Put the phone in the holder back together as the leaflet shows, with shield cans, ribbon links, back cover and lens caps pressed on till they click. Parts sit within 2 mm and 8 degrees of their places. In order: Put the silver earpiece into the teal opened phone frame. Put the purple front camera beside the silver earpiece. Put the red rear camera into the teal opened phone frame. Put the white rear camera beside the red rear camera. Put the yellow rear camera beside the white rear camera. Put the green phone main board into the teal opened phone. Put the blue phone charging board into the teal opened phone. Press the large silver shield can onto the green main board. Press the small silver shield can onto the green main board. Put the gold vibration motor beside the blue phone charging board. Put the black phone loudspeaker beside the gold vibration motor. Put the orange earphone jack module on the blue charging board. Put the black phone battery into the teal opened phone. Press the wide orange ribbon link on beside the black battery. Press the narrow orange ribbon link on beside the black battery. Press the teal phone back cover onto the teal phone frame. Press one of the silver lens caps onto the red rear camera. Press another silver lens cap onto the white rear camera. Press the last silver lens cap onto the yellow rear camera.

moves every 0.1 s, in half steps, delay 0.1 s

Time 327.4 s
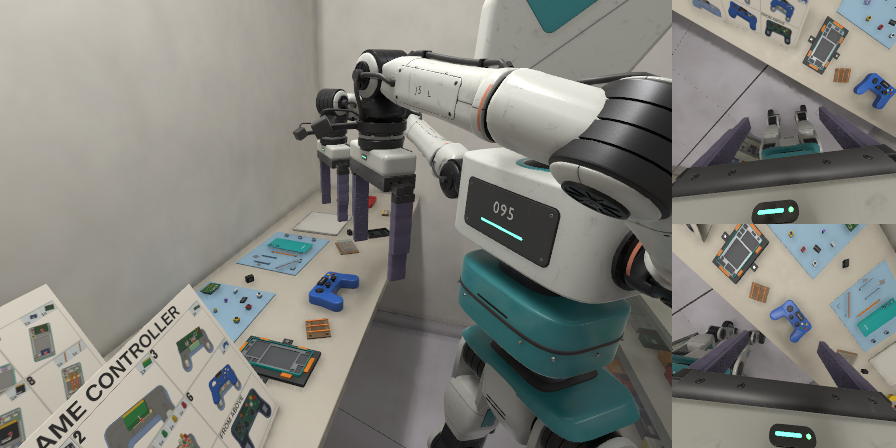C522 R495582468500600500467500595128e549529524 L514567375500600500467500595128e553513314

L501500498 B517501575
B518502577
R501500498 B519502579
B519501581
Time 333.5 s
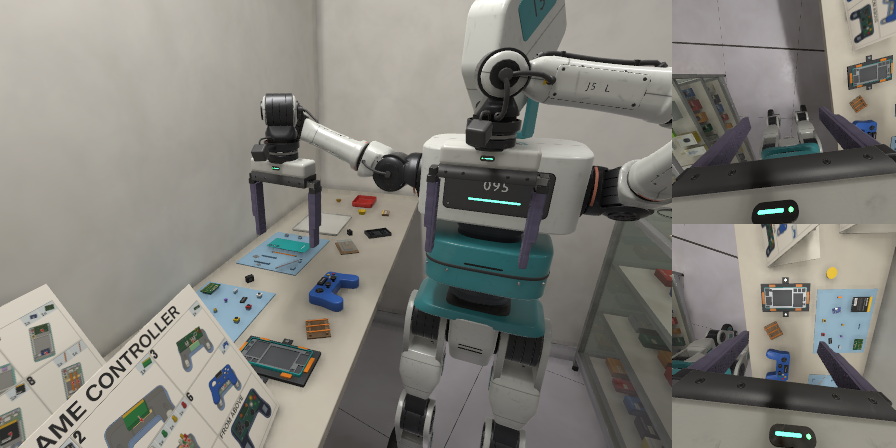C522 R472583430498600501413498549128e470530504 L553567377500600500409500542128e626513362

R480502526501532507500e512494520
R479504529501536507500e515494523
R478504536501540507500e516498526
R476506539501544507500e517500529
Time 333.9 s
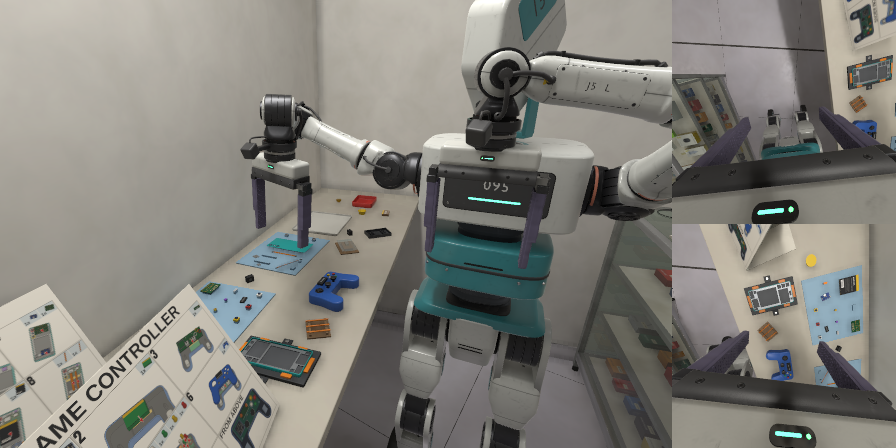C522 R467583436494600502427494568128e472529508 L553567377500600500409500542128e626513362

R477508542501548507500e518502531
R480510544499550506500e519506534
R481512546497550505500e521510535
R483516547497552505500e522514536
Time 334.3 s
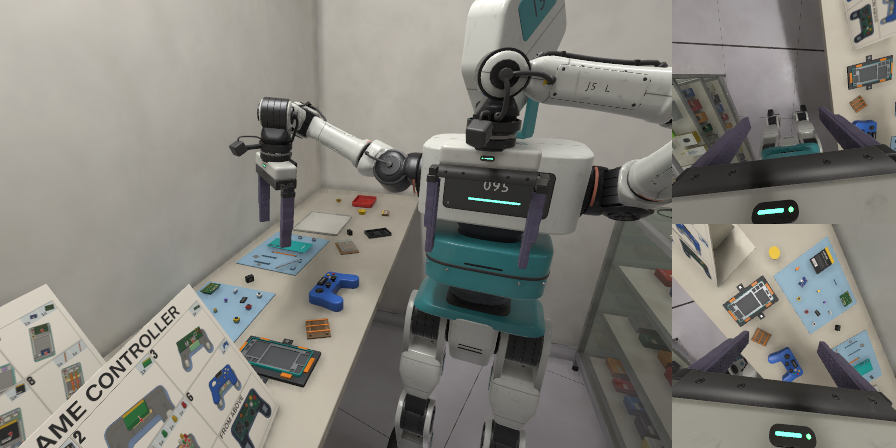C522 R462585445490599505457492590128e476530516 L553567377500600500409500542128e626513362

R487520545496552503500e521520535
R492524543496550500500e519524534
R495526540496550500500e518528531
R497528537496548500500e517530529
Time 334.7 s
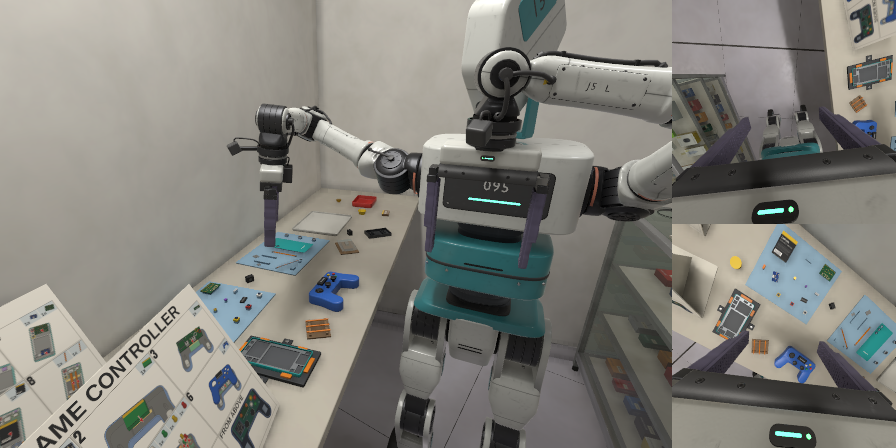C522 R459589455490599505496495600128e481534524 L553567377500600500409500542128e626513362

R502530532496544498500e514532525
R505530525496540496500e512534521
R507530521496538496500e511536519
R507528517496534496500e510534516
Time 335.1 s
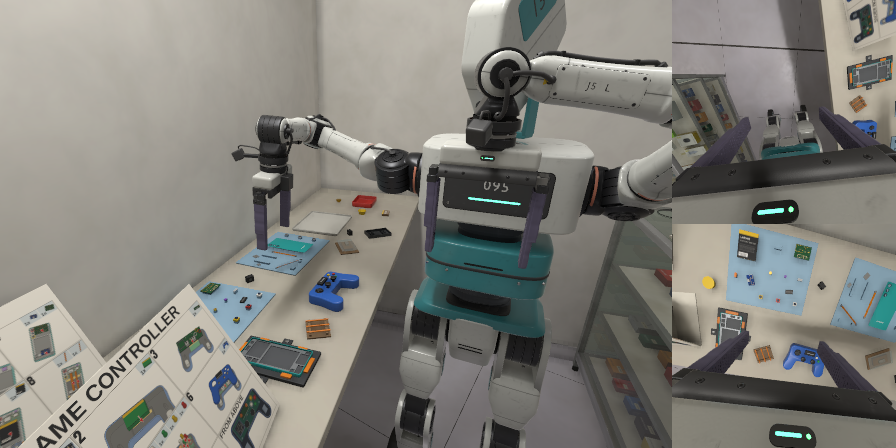C522 R460596462494600504531498595128e485541531 L553567377500600500409500542128e626513362

R510526512496528496500e509532513
R510524507496522496500e508528511
R509520504497518496500e505522507
R507514504497514496500e504516504
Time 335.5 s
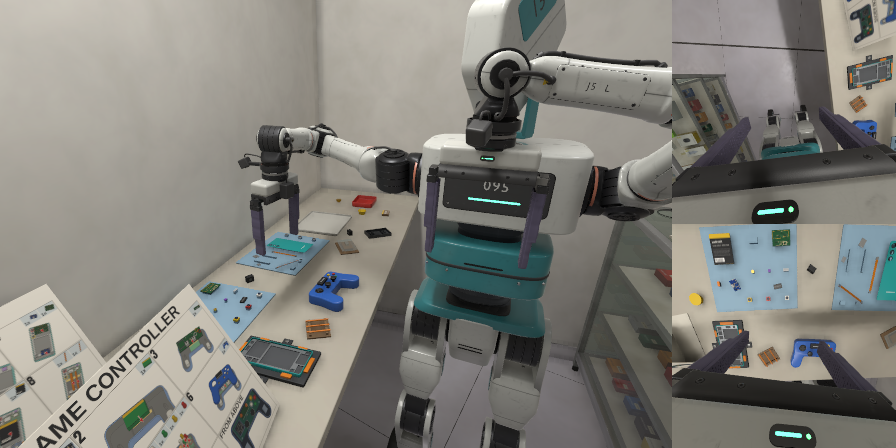C522 R461602465498600501552500586128e487548534 L553567377500600500409500542128e626513362

R505510503499510497500e503510504
hold
hold
R489502499500502500500
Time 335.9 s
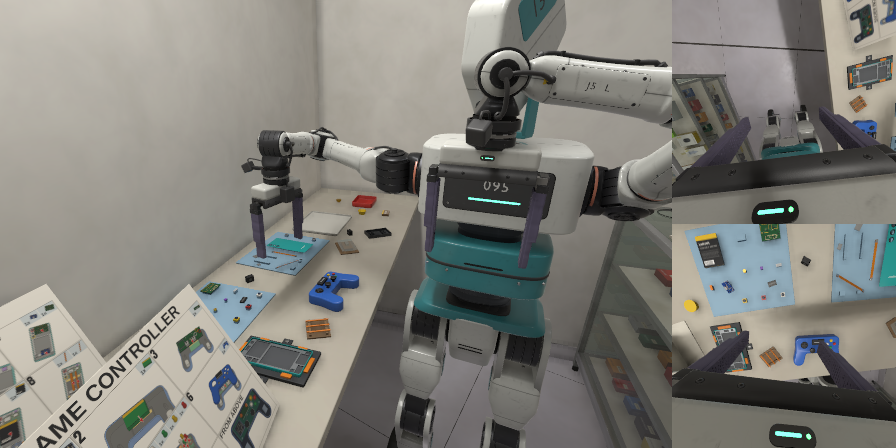C522 R463605466500600500558500581128e488551535 L553567377500600500409500542128e626513362

R473504500498504499500
R450508502498506499500
R430510501500508500500
R413512499500510500500
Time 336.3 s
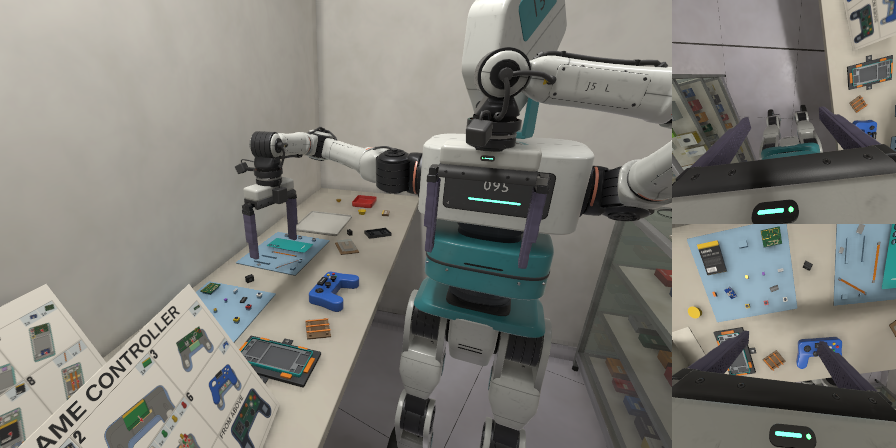C522 R456605466500600499561500579128e487550534 L553567377500600500409500542128e626513362

R402514500500510500500
R399514501502512501500e462508463
R398514503501512503500e461512458
R402512500499512502500e465508458
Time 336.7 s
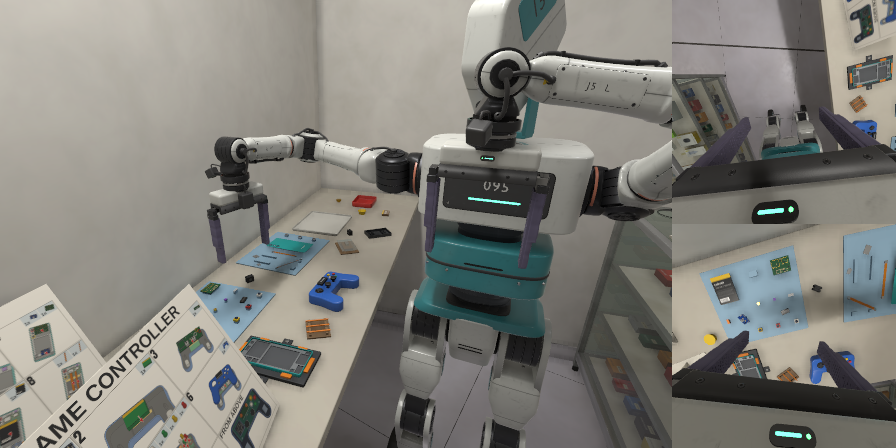C522 R436608466502600500567499574128e479551526 L553567377500600500409500542128e626513362

R408512501499510502500e466510456
R423510502501508503500
R440508499500508504500
R460506500
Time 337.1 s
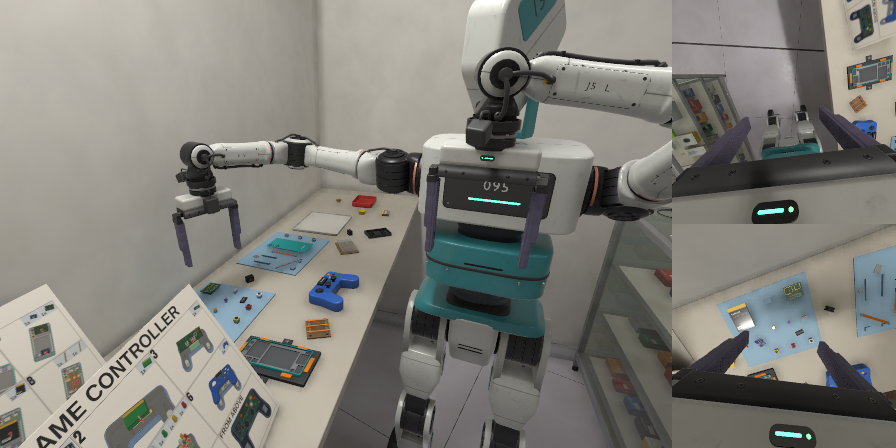C522 R416611466502600500573499569128e471553516 L553567377500600500409500542128e626513362

R476502499501502503500
R487500500
R496500500
hold
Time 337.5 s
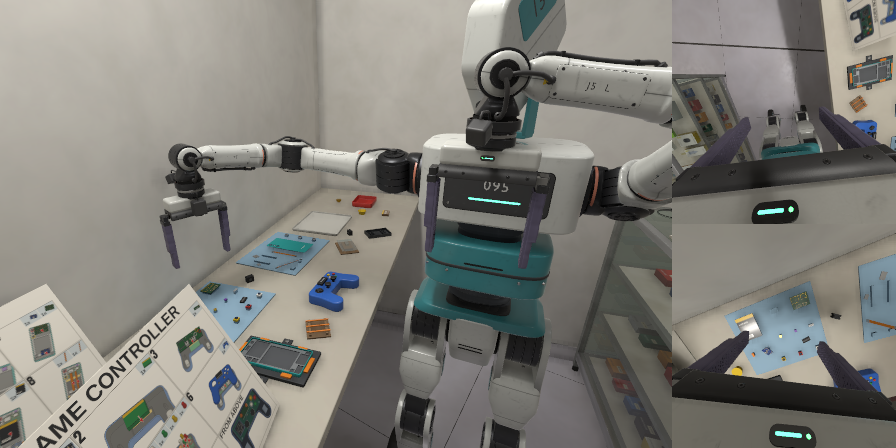C522 R410612466501600500574500567128e468554512 L553567377500600500409500542128e626513362

hold
hold
R508510506500494500460
R517522515500486500460
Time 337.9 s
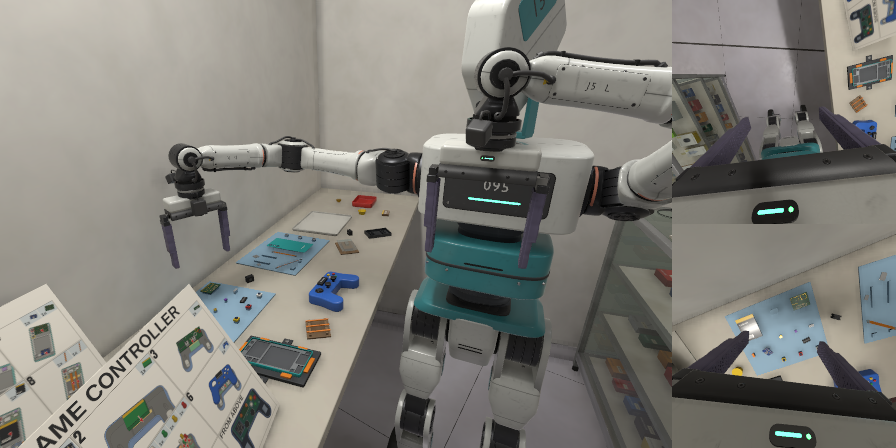C522 R410612466500600500574500567128e468554512 L553567377500600500409500542128e626513362

R529542530500472500460
R544560542500460500460
R550570547498454499460
R551574546498454499460e538494546
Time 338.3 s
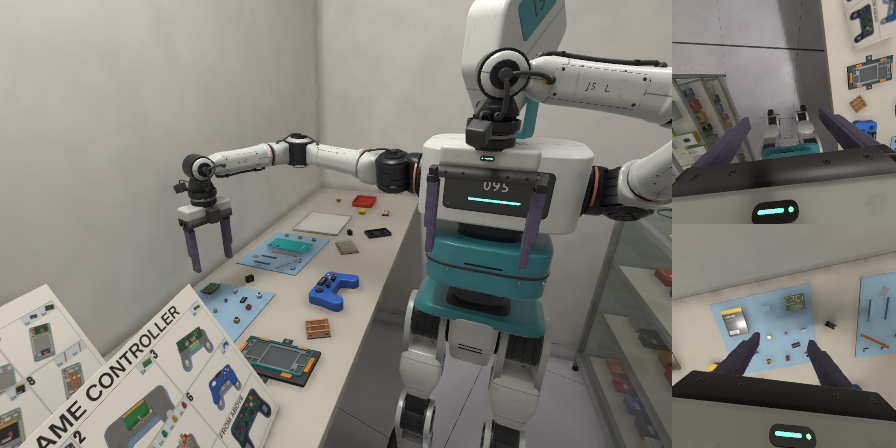C522 R416621472500600500559500581080e474552520 L553567377500600500409500542128e626513362

R540572536500464500469
R526562524500476500500
R513544513500488500500
R504526504500496500500
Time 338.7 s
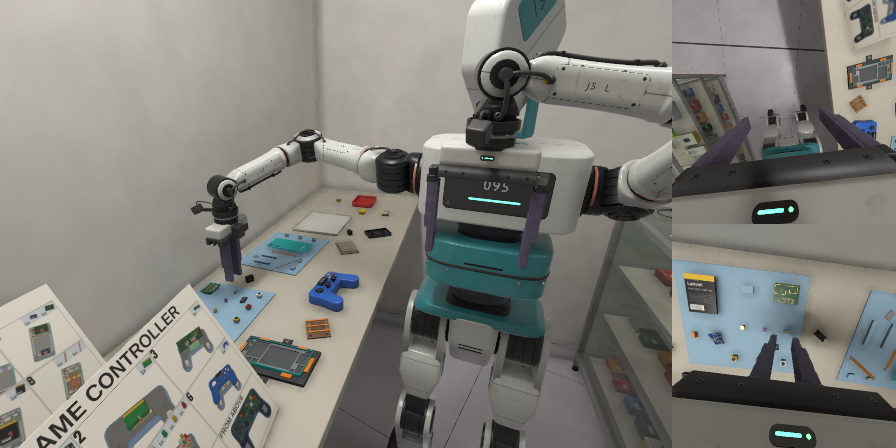C522 R425637480500600500534500594028e480550528 L553567377500600500409500542128e626513362

R502512501
R500504500
hold
hold
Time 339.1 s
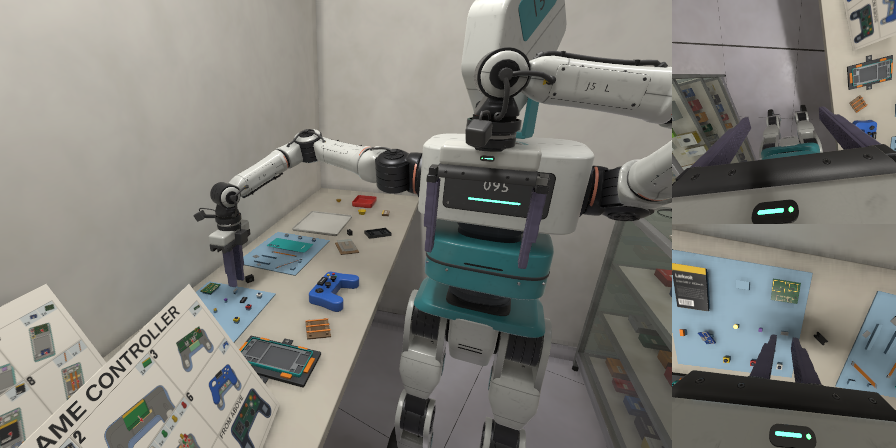C522 R426641481500600500533500595028e480550527 L553567377500600500409500542128e626513362

R500508500
R500518500
R500526500500498500500
R499530502
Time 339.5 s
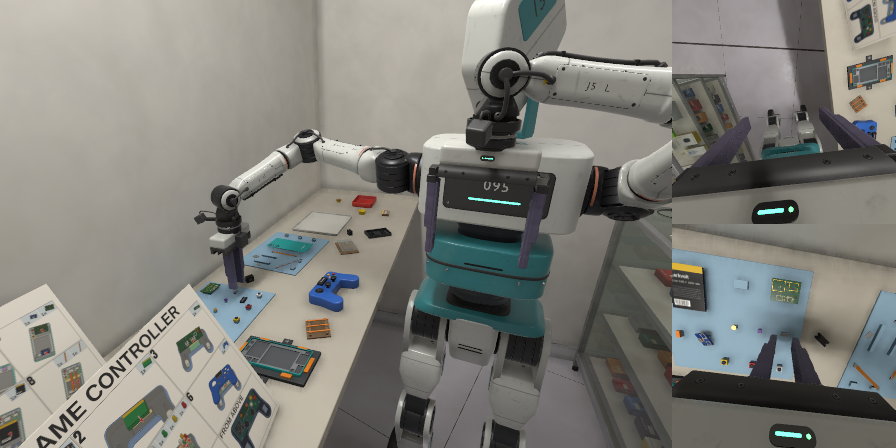C522 R426643481500600500532500595028e480550527 L553567377500600500409500542128e626513362

R497524501
R498516499
hold
R502502501
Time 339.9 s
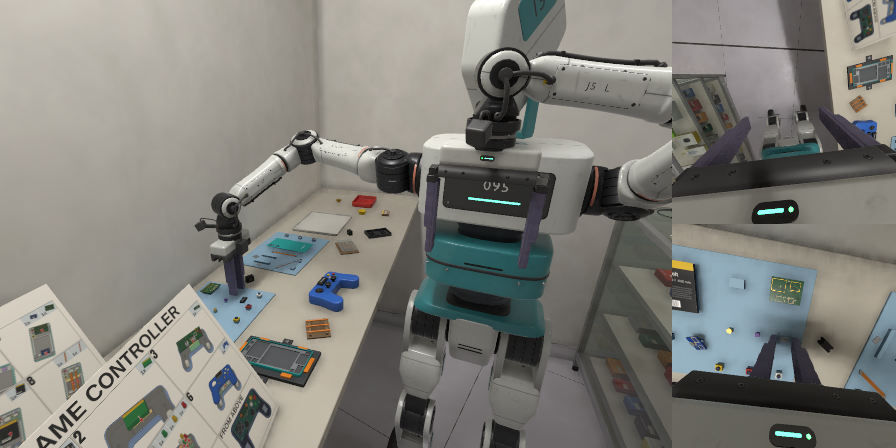C522 R425648481500600500532500595028e478551525 L553567377500600500409500542128e626513362

R502500501500500500486
hold
hold
hold
hold
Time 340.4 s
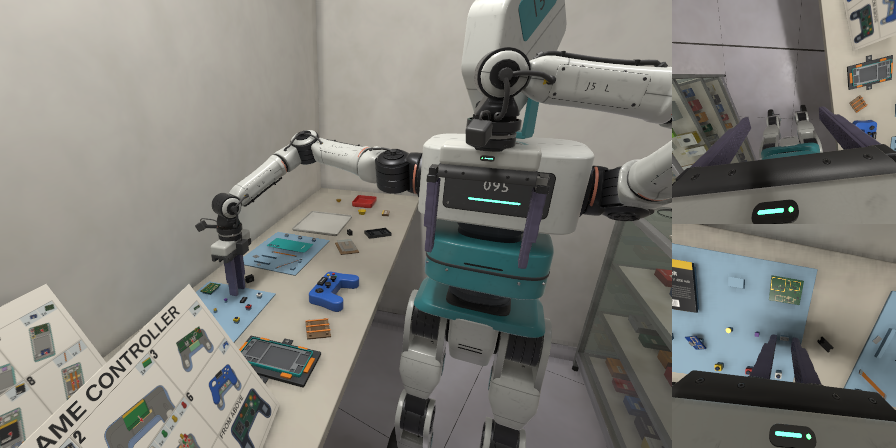C522 R426648481500600500532500595019e478551525 L553567377500600500409500542128e626513362

hold
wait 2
R500488500
R501472498
R503452490e507502508
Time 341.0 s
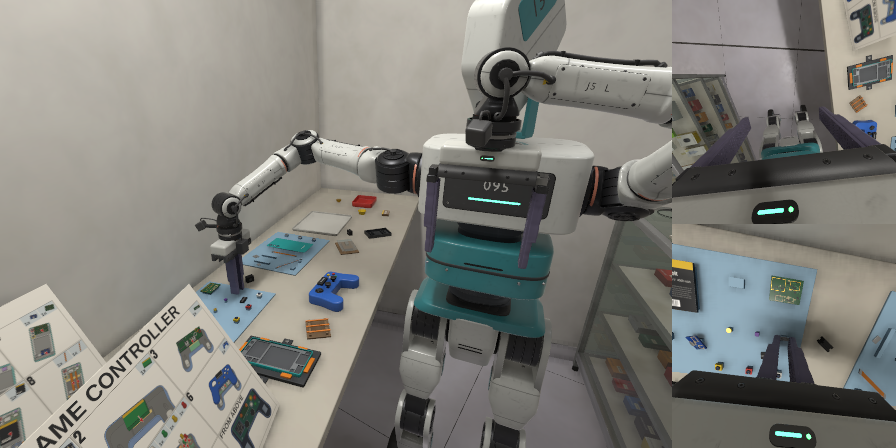C522 R425647481500600500532500595015e478551526 L553567377500600500409500542128e626513362

R507438477
R519448449
R530468423
R532486409
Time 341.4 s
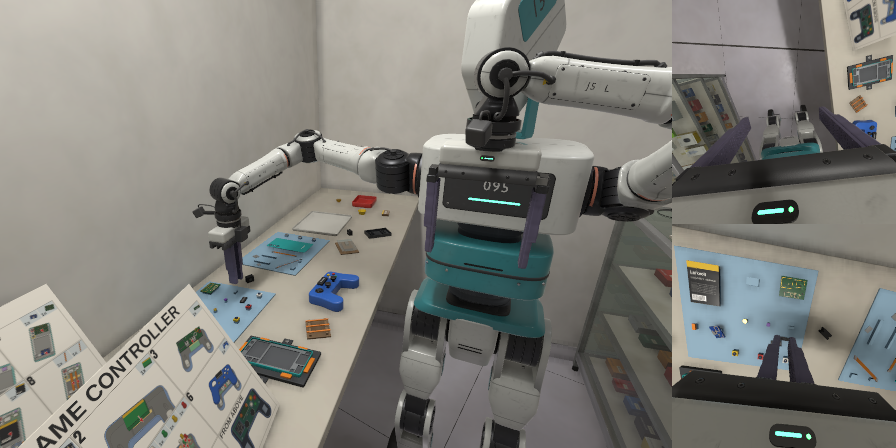C522 R428636475500600500532500595015e479550527 L553567377500600500409500542128e626513363

R535496403
R536500402
R536502402
R536500402
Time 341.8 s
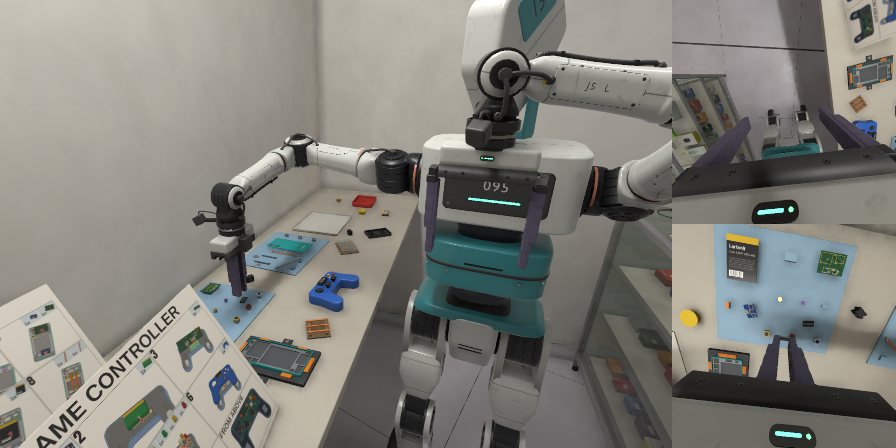C522 R435634454500600500532500595015e472552518 L553567377500600500409500542128e626513363

R535500403498500499500
R534500405
R531500411
R526500426
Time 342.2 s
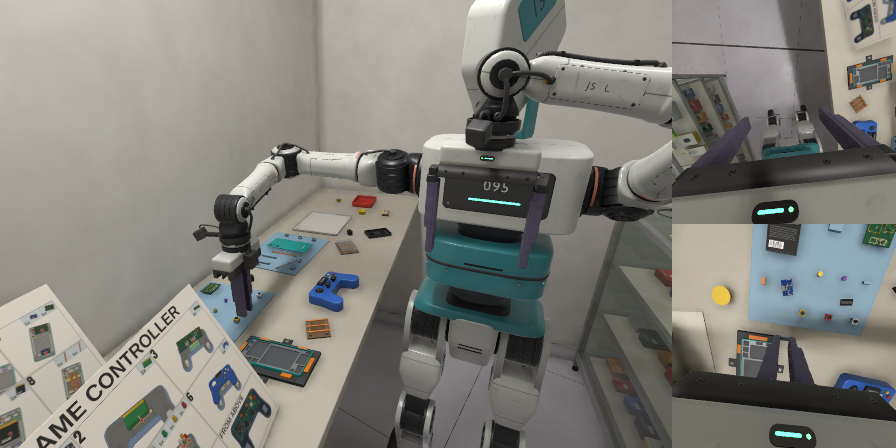C522 R443634432500600500532500595015e464557504 L553567377500600500409500542128e626513363

R521500441
R513500460
R507500477
R504500491
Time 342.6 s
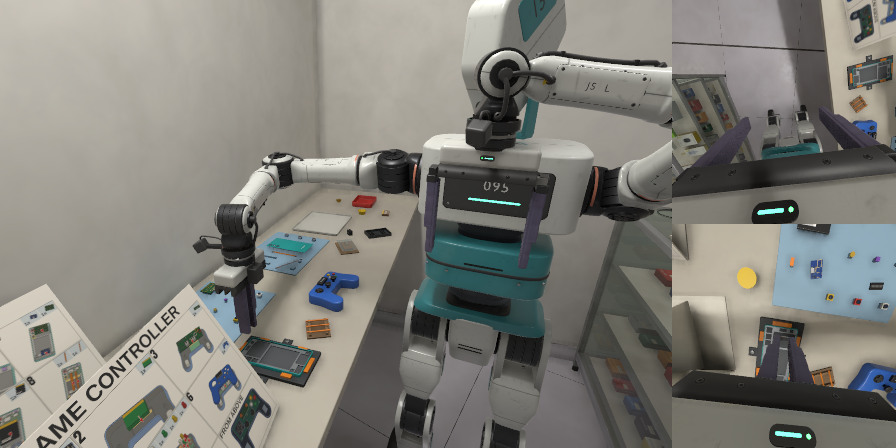C522 R448634419500600500532500595015e461560493 L553567377500600500409500542128e626513363

hold
R500500500
R500500500500498500500
hold
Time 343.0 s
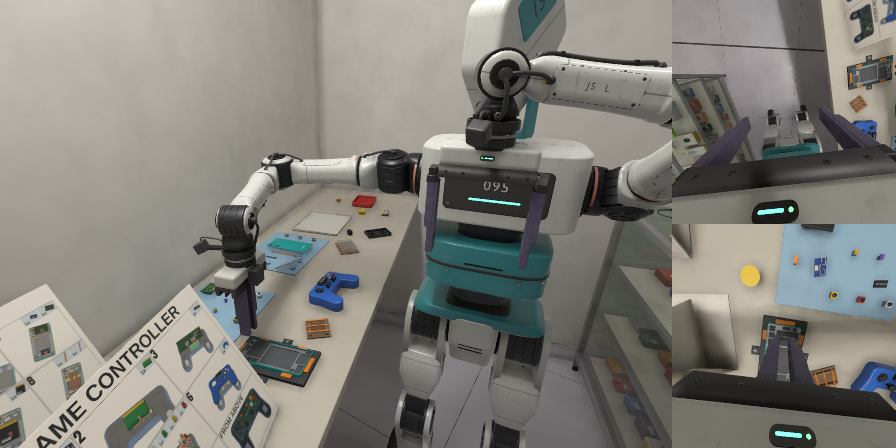C522 R449634417500600500532500595015e461561492 L553567377500600500409500542128e626513363

hold
R499510502
R499520502500502500500
R496534503
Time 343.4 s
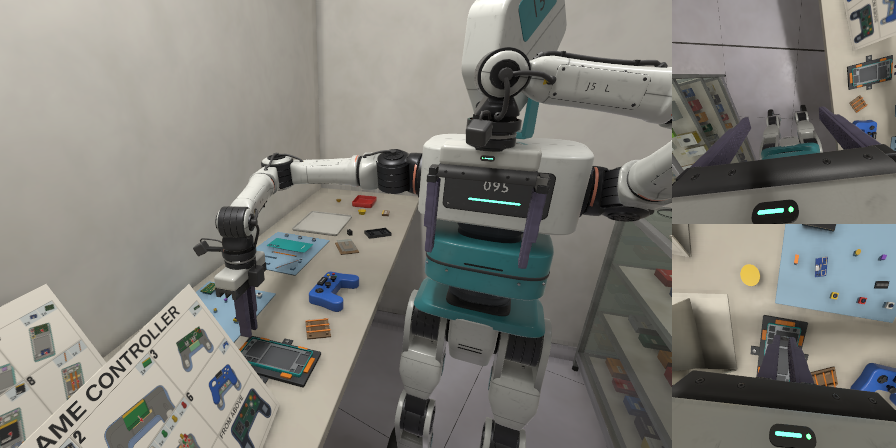C522 R449635418500600500531500595015e461561492 L553567377500600500409500542128e626513363

R497544505500502500500e498498499
R498542504
R497532501
R499524502
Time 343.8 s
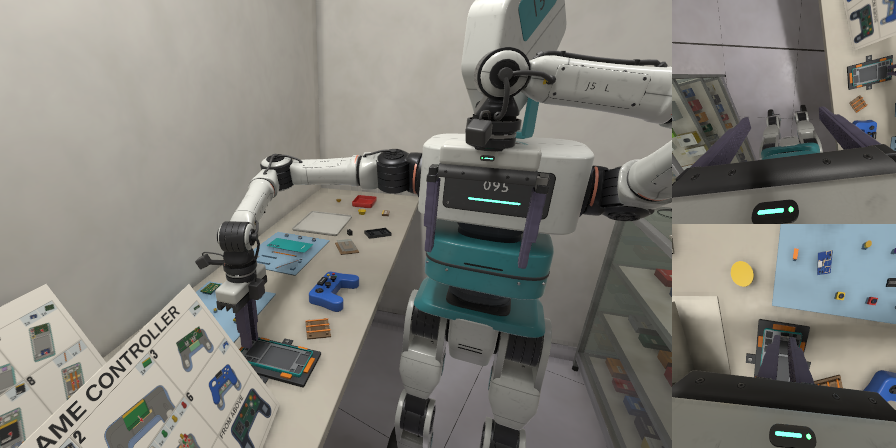C522 R448644418500600500533500595015e460561491 L553567377500600500409500542128e626513362

R500516500
R500508500
hold
hold
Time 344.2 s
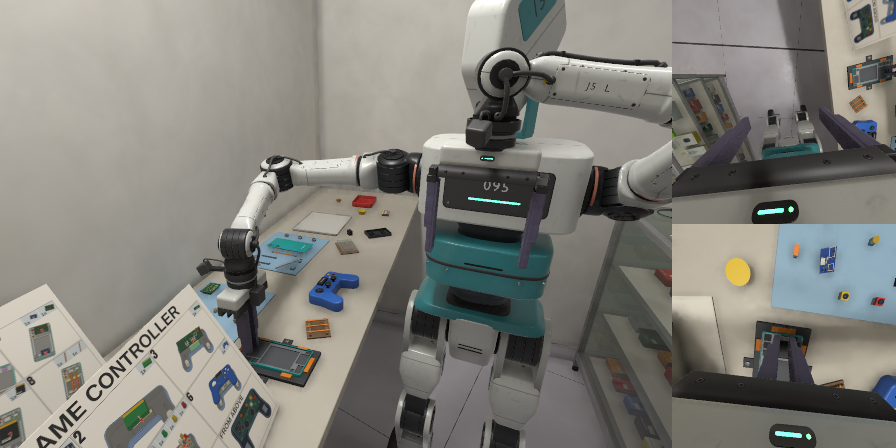C522 R448647418500600500533500595015e460562491 L553567377500600500409500542128e626513362

R500500500500500500503
hold
R500498500
R500492500
R500492500500500500492
R500496500500500500481
hold
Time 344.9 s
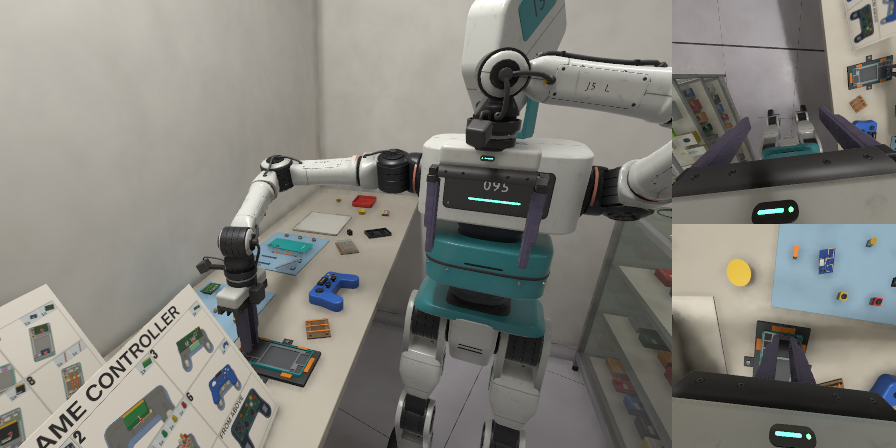C522 R448646419500600500533500595018e460562491 L553567377500600500409500542128e626513362

hold
hold
hold
R500502500
R500506500
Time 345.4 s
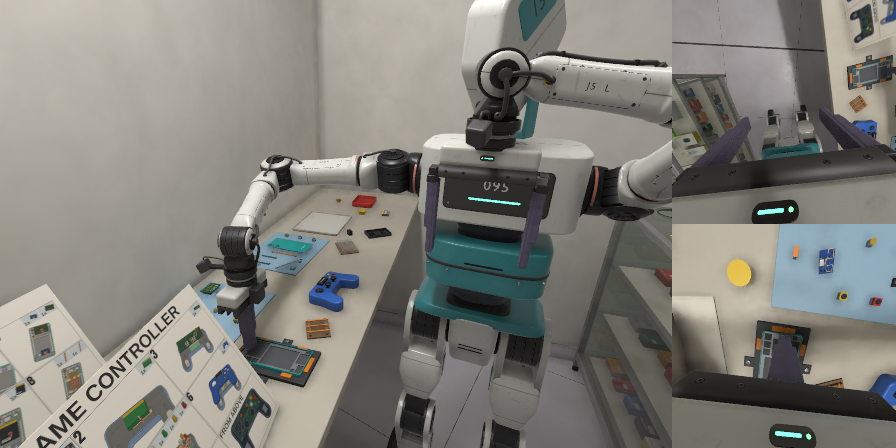C522 R448646418500600500533500595000e460562491 L553567377500600500409500542128e626513362

R500508500
R500508500
R500506500
hold
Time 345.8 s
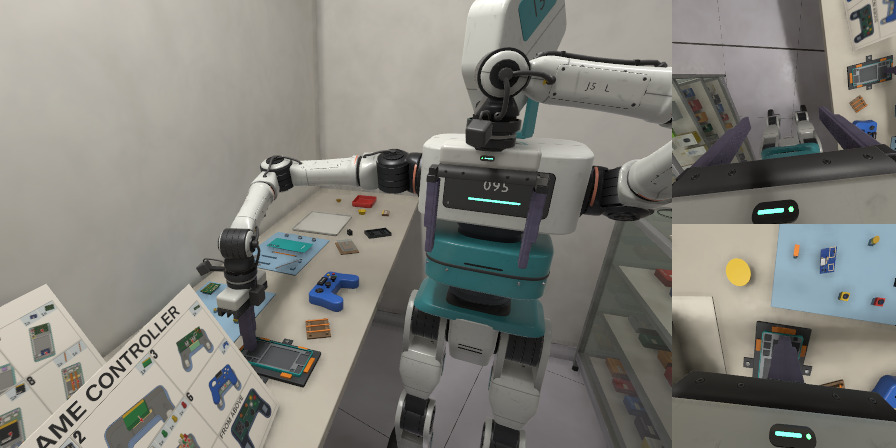C522 R448647418500600500533500595000e460562491 L553567377500600500409500542128e626513362

hold
R500490500
R498474504
R493450514
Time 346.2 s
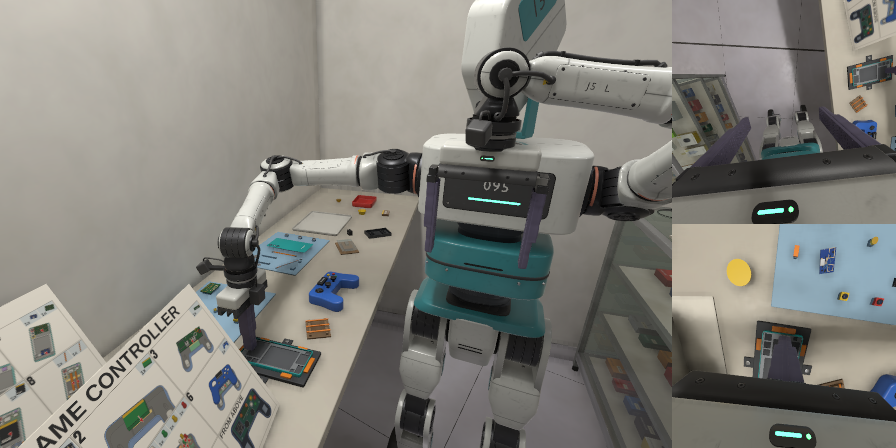C522 R448645418500600500533500595000e460562491 L553567377500600500409500542128e626513362

R485436530500500500519
R469450558500502500500
R455474580
R449490593
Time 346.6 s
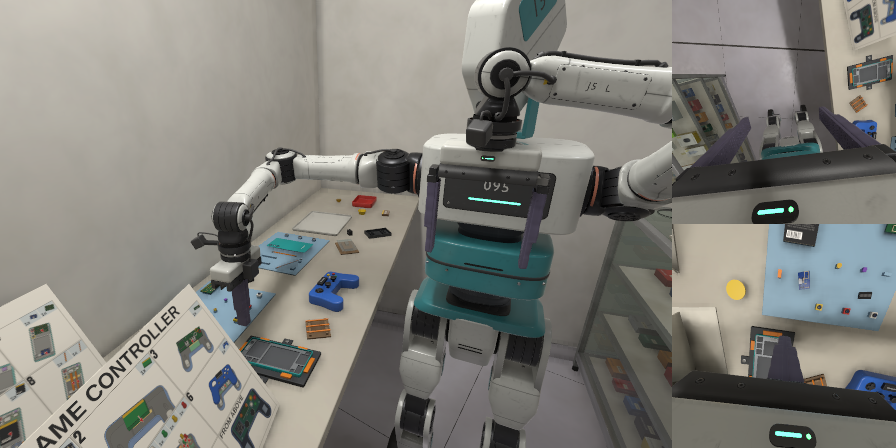C522 R443634428500600500533501594001e462558499 L553567377500600500409500542128e626513362

R447498597
R447502597
R448502595
R449502593502502501500
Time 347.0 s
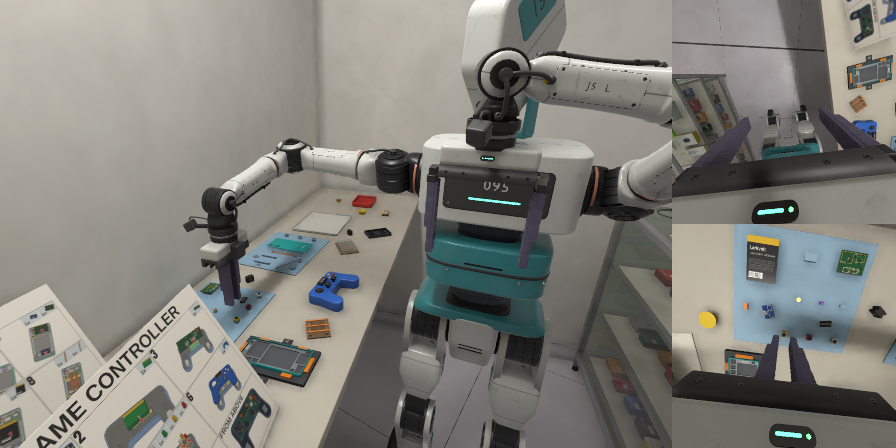C522 R431634450500600499533501594019e468554512 L553567377500600500409500542128e626513362

R451504589e521496533
R461516572
R472528551
R484528528
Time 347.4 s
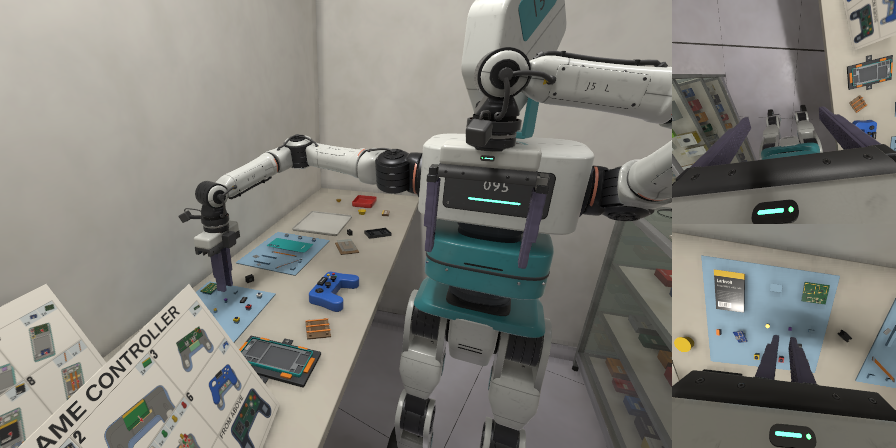C522 R421636467500600500534500594019e473553519 L553567377500600500409500542128e626513362

R493522510
R499512502
R500502500500500500500
hold
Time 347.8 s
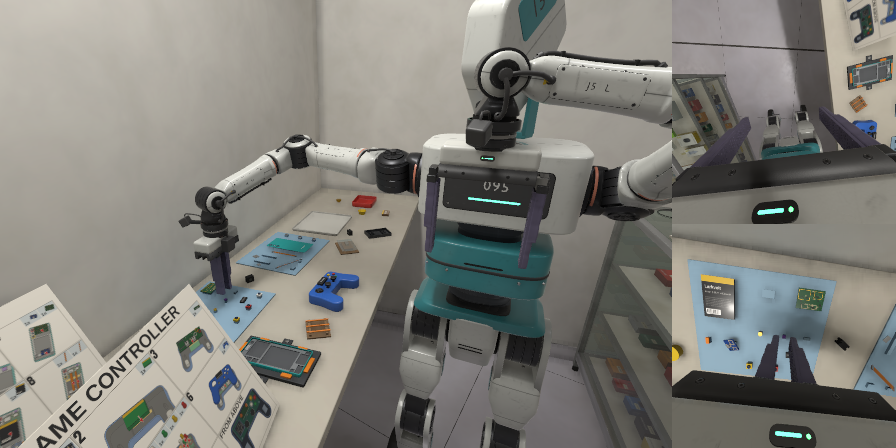C522 R420640470500600500534500594019e473553519 L553567377500600500409500542128e626513362

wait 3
R501500498
R499500497
R499500497
hold
hold
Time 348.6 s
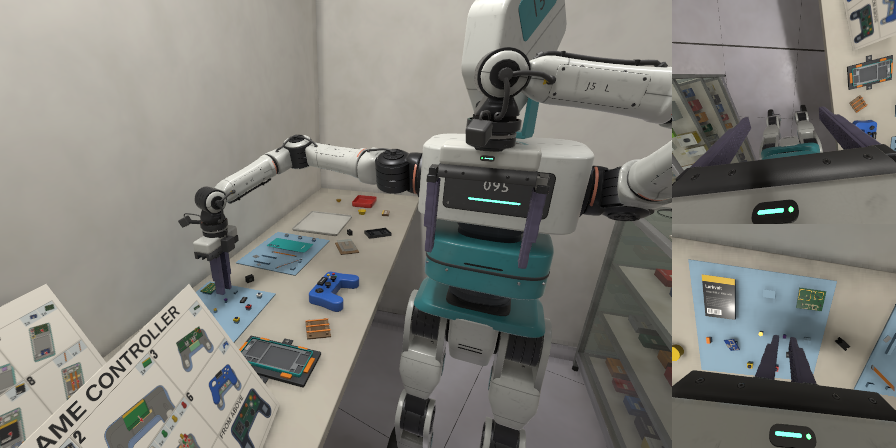C522 R420640469500600500534500594019e473553519 L553567377500600500409500542128e626513362

R500508500
R500518500
R502526501
R502530501
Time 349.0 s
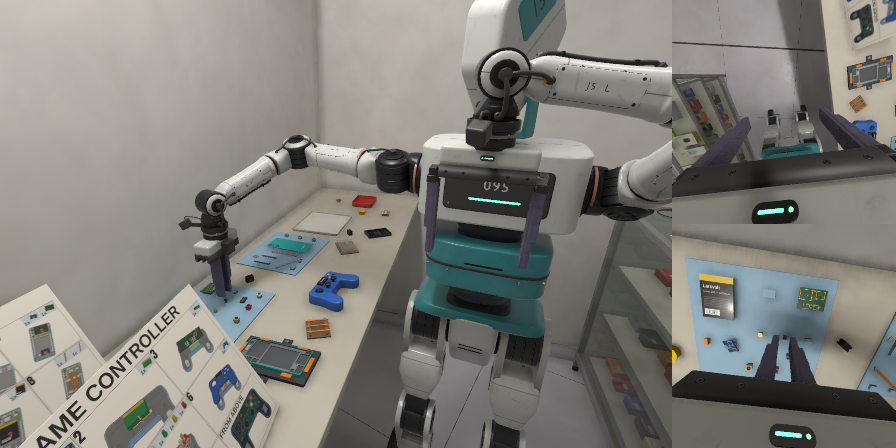C522 R420643469500600500534500594019e472553518 L553567377500600500409500542128e626513362

R499526502
R499518502
hold
hold
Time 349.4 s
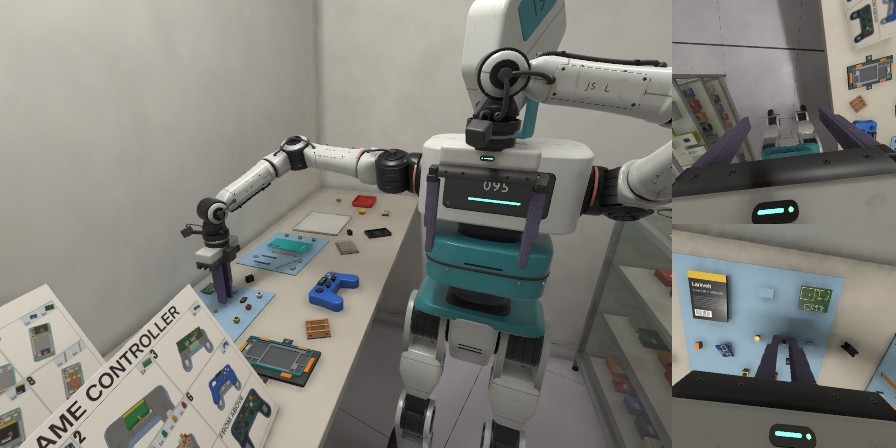C522 R420648469500600500534500594019e471553517 L553567377500600500409500542128e626513362

R500500500500500500488
hold
hold
hold
hold
